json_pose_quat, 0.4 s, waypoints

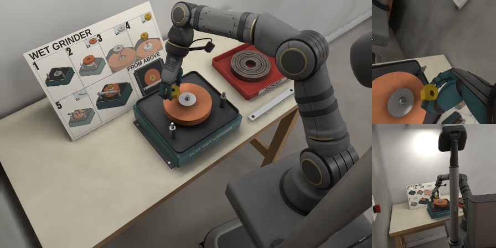R 449 230 178, 5 -7 -100, -55 83 -9, 34, tips 13 16 104, 20 63 106, 5 62 105. Base. Camera -126 464 881, 52 -25 -81, -42 -91 2
{"arm": {"position": [0.449, 0.230, 0.178], "rotation": [0.014, -0.290, 0.956, -0.042], "gripper": 0.034, "thumb": [0.013, 0.016, 0.104], "index": [0.020, 0.063, 0.106], "middle": [0.005, 0.062, 0.105]}, "base": [0.000, 0.000, 0.000]}

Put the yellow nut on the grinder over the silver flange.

{"arm": {"position": [0.442, 0.190, 0.178], "rotation": [0.000, -0.405, 0.914, -0.003], "gripper": 0.019, "thumb": [0.013, 0.028, 0.102], "index": [0.020, 0.056, 0.105], "middle": [0.005, 0.057, 0.104]}}
